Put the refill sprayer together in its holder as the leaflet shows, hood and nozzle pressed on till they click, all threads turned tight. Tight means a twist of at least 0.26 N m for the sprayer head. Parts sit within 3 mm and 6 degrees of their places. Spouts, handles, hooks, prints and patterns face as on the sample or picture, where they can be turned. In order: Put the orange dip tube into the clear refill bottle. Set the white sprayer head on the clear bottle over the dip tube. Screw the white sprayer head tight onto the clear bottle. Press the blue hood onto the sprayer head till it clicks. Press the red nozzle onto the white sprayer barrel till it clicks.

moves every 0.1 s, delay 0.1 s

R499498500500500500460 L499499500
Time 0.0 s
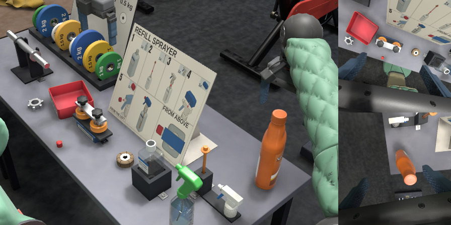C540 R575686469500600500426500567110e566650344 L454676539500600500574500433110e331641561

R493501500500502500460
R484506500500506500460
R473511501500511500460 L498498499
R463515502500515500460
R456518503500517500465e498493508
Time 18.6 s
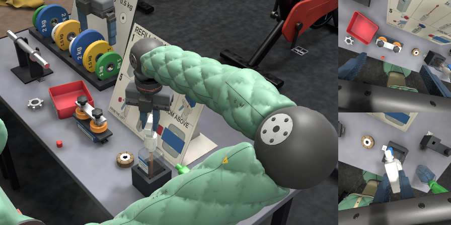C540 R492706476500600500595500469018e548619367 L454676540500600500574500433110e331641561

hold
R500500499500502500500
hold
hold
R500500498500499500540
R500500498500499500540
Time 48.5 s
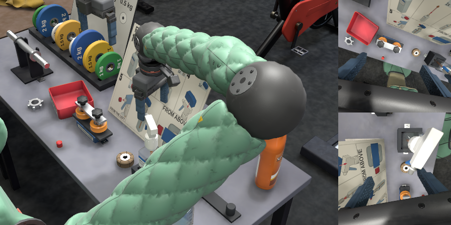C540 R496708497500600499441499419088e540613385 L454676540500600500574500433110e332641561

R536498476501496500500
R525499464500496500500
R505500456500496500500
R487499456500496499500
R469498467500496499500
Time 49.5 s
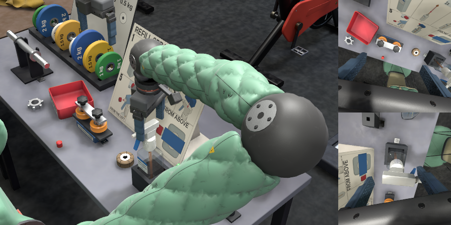C540 R491708479501600500452500412088e542613370 L454676540500600500574500433110e331641561

R496499523500496501500e499504530
R502499511500497500500e503506516
R507497492
R510497475
R511497467
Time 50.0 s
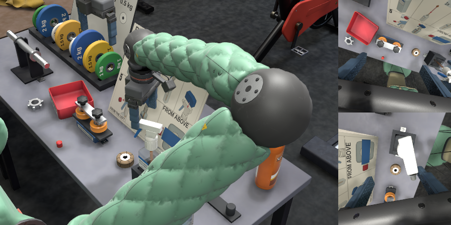C540 R489708488500600499457499410088e541613379 L454676540500600500574500433110e332641561

R511497468
R507498481
hold
hold
hold
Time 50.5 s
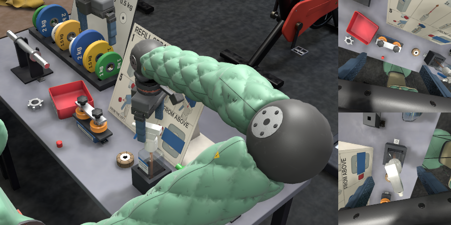C540 R493707476500600500457500410088e544615367 L454676540500600500574500433110e331641561

R499498498500500500460
R500498497501500500460
R500498498501500500460
R500499499500500500460
R500499499500500500460
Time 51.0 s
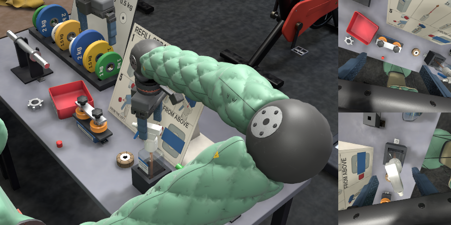C540 R493707476500600500457500410059e544615366 L454676540500600500574500433110e331641561

R500499499500500500460
hold
hold
R500499498500502500500
R500499498500516500500
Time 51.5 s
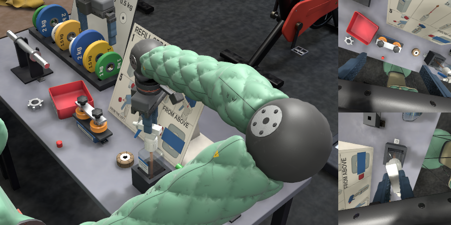C540 R493707476500600500457500410018e544615367 L454676540500600500574500433110e331641561

R499499498500529500500e485485503
R499499498500529500500
R500499498500522500500
R500499499500512501500
hold
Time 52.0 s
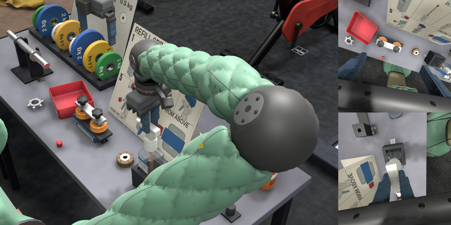C540 R493707476500600500427500432018e538609366 L454676540500600500574500433110e331641561

R500499498500502500500
hold
hold
R500499498500501500525
hold
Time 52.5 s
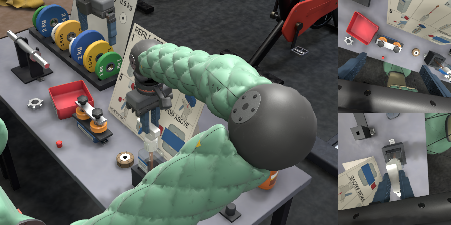C540 R493707476500600500424500435018e537609366 L454676540500600500574500433110e331641561

hold
hold
R500497499500499500500
R500490499500493500500
R500484498500484500500
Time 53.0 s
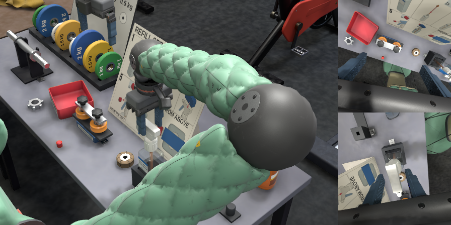C540 R493707476500600500424500435043e537609366 L454676540500600500574500433110e331641561

R501487498500468500500
R501494498500453501500e527527506
R501499499500446501500e528530509
R500500499500444500500
R499499498500444500500
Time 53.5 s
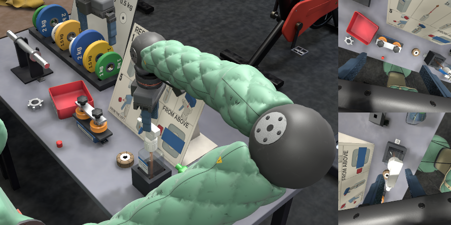C540 R493703476500600500480500402043e547618366 L454676540500600500574500433110e331641561

R499499498500446500500e522528510
R500499498501445500500
R500499499501444500500e519527510
R500499499500445500500
R500499499500446500500e515525512
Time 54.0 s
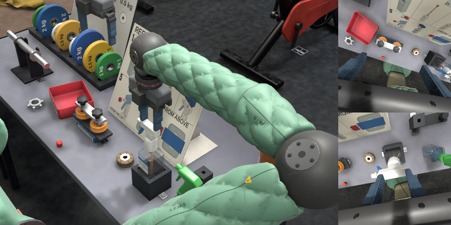C540 R493703476500600500574500433043e558633369 L454676540500600500574500433110e331641561

R499499499500444501500
R499499499500446500500e514525511
R500499498500446500500
R500500498500448500500e512524510
R500508499500461500500
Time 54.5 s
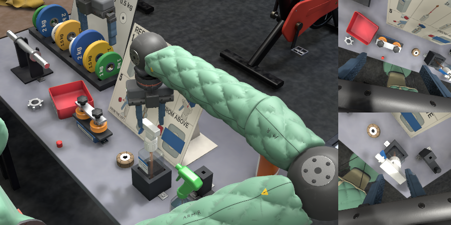C540 R493703476500600500596500528043e566645373 L454676540500600500574500433110e331641561

R499514499500476500500
R499511499500488500500
hold
hold
hold
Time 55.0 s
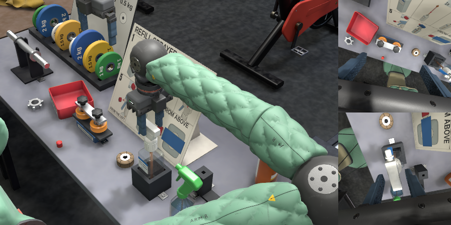C540 R493707476500600500576500565043e569652376 L454676540500600500574500433110e331641561

R500499499500500500460
R500499499500500500460
R500499499500500500460
R500499498500500500478
hold
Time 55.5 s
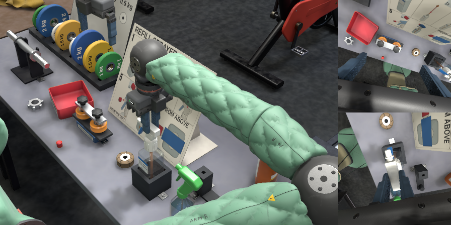C540 R493707476500600500576500565018e569652376 L454676540500600500574500433110e331641561

hold
R500499499500503500500
R500499499500508500500e499497501
R499499499500509500500
hold
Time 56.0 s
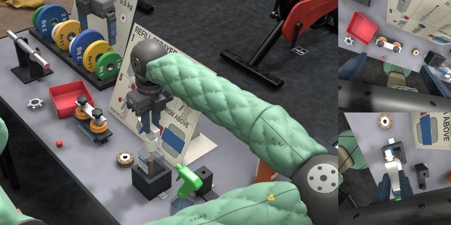C540 R493707476500600500579500561018e568651375 L454676540500600500574500433110e331641561

hold
R500499499500504500532 L500498499500500500460
L500498499500500500460
L499499498500500500460
L499499498500500500468
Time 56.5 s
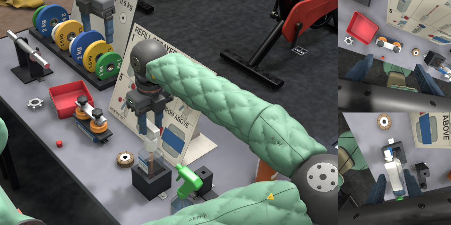C540 R493707476500600500580500559047e568651375 L454676540500600500574500433074e331641561

hold
hold
R500497498 L500499500
R500490498 L499501508
R500480499 L498504518
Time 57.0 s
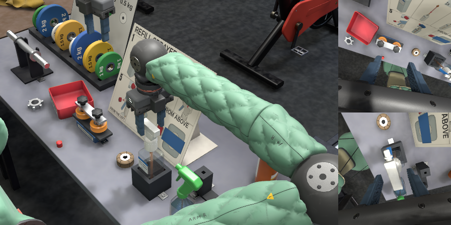C540 R493707476500600500581500558050e568650375 L454676540500600500574500433053e331641561

R504468499 L496508530
R510460497e496492490 L495511541e496515507
R523461493e499496482 L494512547e495515507
R535468491e503505477 L494512547e498516508
R544476489e506511476 L496514548e500517508
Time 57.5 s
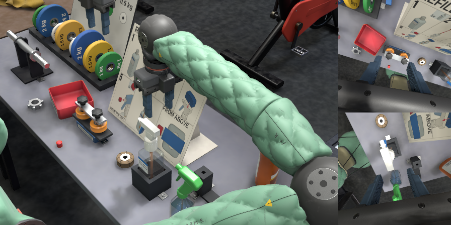C540 R500689474500600500581500558050e566646369 L451682561500600499574500433053e328647564

R549482488e507514475 L498518549501499500500e503516508
R550486488e507515477 L502523546e507515509
R550488488e506515479 L505528542e512515510
R547490488e505514482 L510532536e516515510
R544493489e504514485 L514537531e520515511
